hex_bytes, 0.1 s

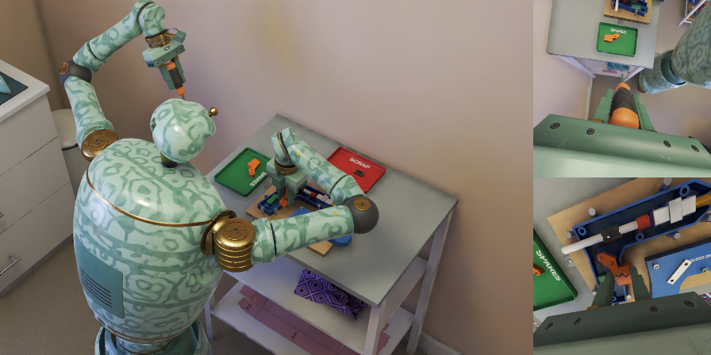R 50 1470 1407, -1 100 0, 74 0 -67, 28. L -267 1258 1673, 32 90 -29, -67 0 -74, 31. Base. Camera 1514, 0 70 71, 100 0 0

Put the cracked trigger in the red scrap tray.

80B7FF7B5800800800FFF800800800800800800FFF800800800
